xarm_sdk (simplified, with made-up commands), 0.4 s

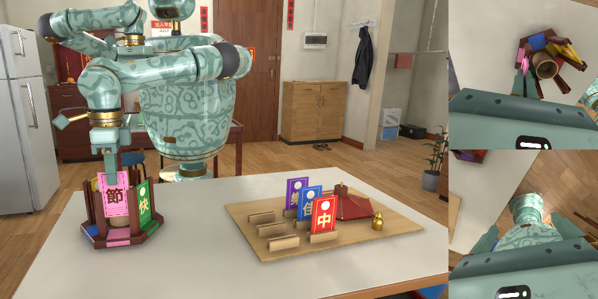R 285 -18 336, 0 0 -100, 0 -100 0, 110. L 622 197 160, 0 -1 -100, -79 -62 1, 3. Base. Camera 1059 694 403, -86 -43 -28, -45 89 0
right.set_servo_cartesian([284.8, -17.6, 335.9, 180.0, 0.0, 0.0])
right.set_gripper_position(850)
left.set_servo_cartesian([621.8, 197.4, 160.2, 179.7, -0.5, -52.0])
left.set_gripper_position(23)
base.move(0.0, 0.0, 0.0)

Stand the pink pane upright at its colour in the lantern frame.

right.set_servo_cartesian([284.9, -17.8, 335.8, 180.0, 0.0, 0.0])
left.set_servo_cartesian([621.3, 196.7, 113.5, 179.8, -0.6, -52.0])
left.set_gripper_position(217)
